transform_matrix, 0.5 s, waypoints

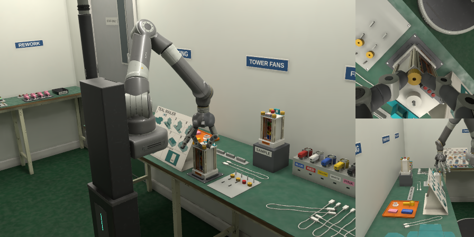R 427 -16 197, 1 0 -100, -68 73 0, 18, tips 0 -22 176, 30 106 171, 0 19 178, -30 104 172. Base. Camera -709 -1259 881, 59 75 -31, 78 -63 -4
matrix: -0.731 -0.682 0.007 0.427 -0.682 0.731 0.003 -0.016 -0.007 -0.003 -1.000 0.197; gripper: 0.018; thumb: 0.000 -0.022 0.176; index: 0.030 0.106 0.171; middle: 0.000 0.019 0.178; ring: -0.030 0.104 0.172
base: 0.000 0.000 0.000

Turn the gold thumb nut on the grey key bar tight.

matrix: 0.090 -0.996 0.003 0.427 -0.996 -0.090 0.006 -0.016 -0.006 -0.003 -1.000 0.198; gripper: 0.021; thumb: 0.000 -0.024 0.176; index: 0.030 0.106 0.172; middle: 0.000 0.021 0.178; ring: -0.030 0.106 0.172
